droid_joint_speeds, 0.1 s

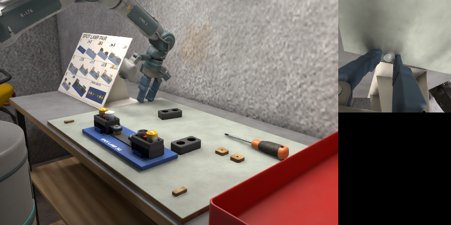R joints -7 58 65 20 66 -94, 686 154 32, -18 29 -94, -98 -4 17, 32. Torso joints 133. Base. Camera -69 -811 362, 65 70 -30, 73 -68 0

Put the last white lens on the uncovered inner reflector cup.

[0.00, 0.00, 0.00, 0.00, 0.00, 0.00, 0.75, 0.000, 0.000, 0.000, 0.00]
